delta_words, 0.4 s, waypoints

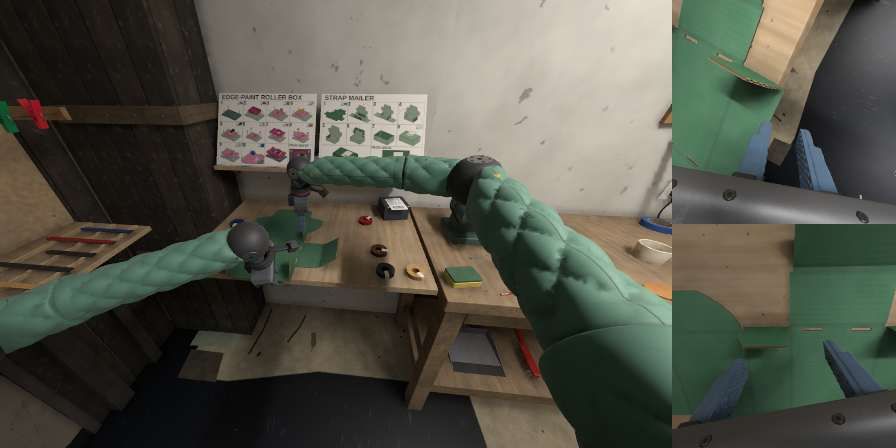R -129 443 737, -5 100 5, 12 5 -99, 80. L -183 481 484, 4 91 41, 13 40 -91, 27. Base. Head -8 31. Camera 540, 0 52 85, 100 0 0

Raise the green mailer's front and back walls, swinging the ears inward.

R right 4 down 9 away 29 tipnear 3 cw 12 tipright 3 L right 29 down 12 near 6 tipaway 6 cw 11 tipleft 5 close 3 E501500
